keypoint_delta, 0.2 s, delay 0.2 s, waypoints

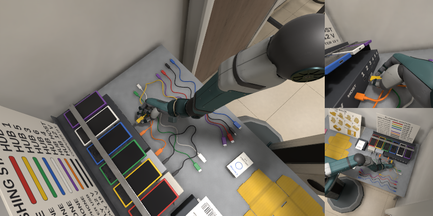R -121 675 177, -68 57 -47, -58 -2 81, 4, tips 16 33 125, 16 60 125, 7 45 62. Base. Camera 719, -5 95 31, 100 5 0

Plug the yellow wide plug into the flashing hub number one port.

R497503496496499505501500498t501508498i501493498m500499501 B501500500
